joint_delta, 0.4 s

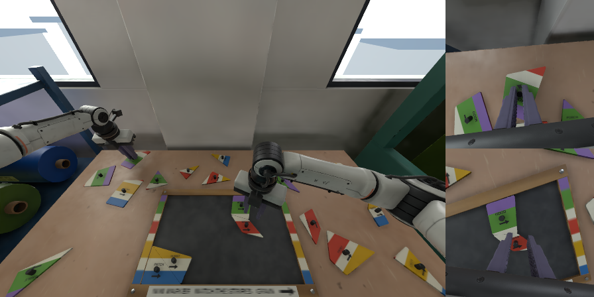R joints 63 31 -75 114 -113 100 -75, 382 -100 74, 2 -1 -100, -45 -89 0, 32. L joints 85 43 -100 51 91 -62 13, 648 425 71, 26 3 -97, 7 -100 -1, 12. Torso joints 388. Base. Head 0 42. Camera 154 0 564, 74 0 -67, 0 -100 0

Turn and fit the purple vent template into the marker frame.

R531547502434487468359500 L495585534664517487268489 B500500500
